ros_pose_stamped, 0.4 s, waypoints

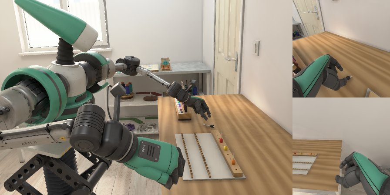R 512 -387 211, 2 60 -80, 100 -3 -1, 13, tips 15 27 124, 15 67 126, 6 44 74, -10 41 66, -21 39 60. L 589 370 55, 54 -22 -81, -37 -93 0, 14, tips 15 -27 125, 15 -67 126, 7 -44 75, -10 -40 66, -21 -39 60. Base. Camera 603 -880 522, -24 93 -28, 97 24 -5
right_pose: {position: {x: 0.5124, y: -0.3874, z: 0.2108}, orientation: {x: -0.682, y: -0.659, z: -0.226, w: 0.222}}
right_gripper: {position: 0.0134}
right_thumb: {thumb_x: 0.0153, thumb_y: 0.0269, thumb_z: 0.1243}
right_index: {index_x: 0.0154, index_y: 0.0667, index_z: 0.1256}
right_middle: {middle_x: 0.0065, middle_y: 0.0438, middle_z: 0.0740}
right_ring: {ring_x: -0.0097, ring_y: 0.0405, ring_z: 0.0657}
right_little: {little_x: -0.0213, little_y: 0.0391, little_z: 0.0595}
left_pose: {position: {x: 0.5888, y: 0.3705, z: 0.0548}, orientation: {x: 0.934, y: -0.179, z: 0.302, w: 0.060}}
left_gripper: {position: 0.0136}
left_thumb: {thumb_x: 0.0151, thumb_y: -0.0268, thumb_z: 0.1245}
left_index: {index_x: 0.0150, index_y: -0.0668, index_z: 0.1255}
left_middle: {middle_x: 0.0066, middle_y: -0.0439, middle_z: 0.0745}
left_ring: {ring_x: -0.0099, ring_y: -0.0401, ring_z: 0.0660}
left_little: {little_x: -0.0211, little_y: -0.0392, little_z: 0.0598}
base: {forward: 0.0000, left: 0.0000, turn_left: 0.000}

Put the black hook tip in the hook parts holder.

right_pose: {position: {x: 0.5124, y: -0.3876, z: 0.2103}, orientation: {x: -0.682, y: -0.659, z: -0.226, w: 0.223}}
right_thumb: {thumb_x: 0.0152, thumb_y: 0.0270, thumb_z: 0.1243}
right_index: {index_x: 0.0148, index_y: 0.0662, index_z: 0.1253}
right_middle: {middle_x: 0.0064, middle_y: 0.0437, middle_z: 0.0740}
right_ring: {ring_x: -0.0098, ring_y: 0.0406, ring_z: 0.0656}
right_little: {little_x: -0.0211, little_y: 0.0391, little_z: 0.0596}
left_pose: {position: {x: 0.6080, y: 0.3591, z: 0.0290}, orientation: {x: 0.934, y: -0.179, z: 0.303, w: 0.060}}
left_gripper: {position: 0.0137}
left_thumb: {thumb_x: 0.0153, thumb_y: -0.0267, thumb_z: 0.1245}
left_index: {index_x: 0.0149, index_y: -0.0671, index_z: 0.1255}
left_middle: {middle_x: 0.0065, middle_y: -0.0434, middle_z: 0.0740}
left_ring: {ring_x: -0.0100, ring_y: -0.0403, ring_z: 0.0654}
left_little: {little_x: -0.0216, little_y: -0.0393, little_z: 0.0593}
base: {forward: -0.0001, left: 0.0000, turn_left: 0.000}
